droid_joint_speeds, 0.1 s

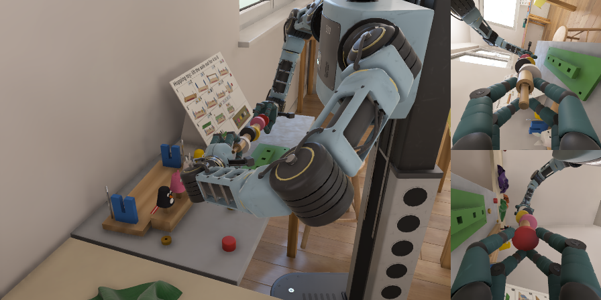R joints 38 81 -111 97 22 80 7, 256 -242 141, 29 94 16, -10 -14 98, 28, tips 19 -23 130, 19 21 130, -19 5 130, -19 -4 131. L joints 51 53 -86 100 -22 53 79, 345 23 178, -27 -95 -13, -15 18 -97, 19, tips 18 17 131, 19 -19 131, -19 -11 128, -19 10 128. Torso joints 725. Base. Camera 312 884 631, 5 -88 -47, -100 -4 -3

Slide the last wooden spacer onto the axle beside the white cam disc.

[0.00, 0.00, 0.00, 0.00, 0.00, 0.00, 0.00, 0.89, 0.000, 0.000, 0.000, 0.000, 0.000, 0.000, 0.000, 0.000, 0.000, 0.000, 0.000, 0.000, 0.00, 0.00, 0.00, 0.00, 0.00, 0.00, 0.00, 0.81, 0.000, 0.022, 0.000, 0.000, -0.030, 0.000, 0.000, -0.019, 0.000, 0.000, 0.023, 0.001, 0.000, 0.000, 0.000, 0.00]
